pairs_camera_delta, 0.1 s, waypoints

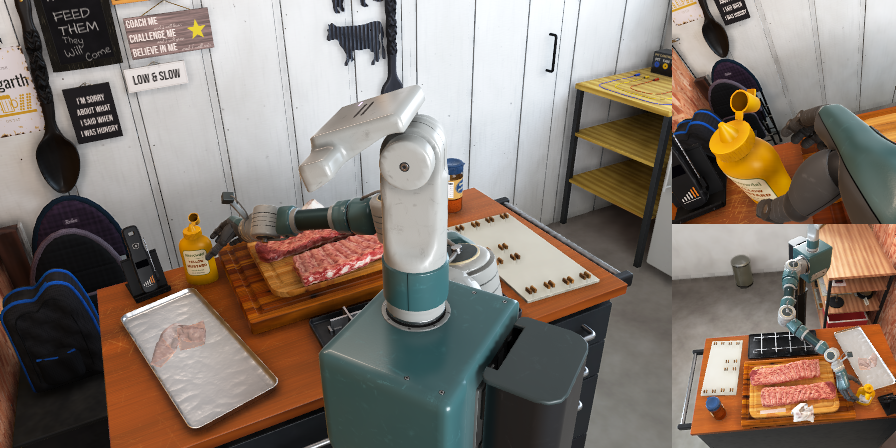R -312 55 1454, -73 60 32, -2 -48 88, 78, tips 15 1 124, 21 93 126, 4 93 125, -12 94 122, -28 95 107. Base. Camera 826, -8 -87 -48

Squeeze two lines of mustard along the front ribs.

position x=+0 y=+0 z=+0 rotation rx=+0.0 ry=+0.1 rz=+0.0 grip=-1 thumb thumb_x=+0 thumb_y=+1 thumb_z=+0 index index_x=+0 index_y=+0 index_z=+0 middle middle_x=+1 middle_y=-1 middle_z=+0 ring ring_x=+0 ring_y=+0 ring_z=+0 little little_x=+0 little_y=+0 little_z=+0 | base forward=+0 left=+0 turn_left=+0.0
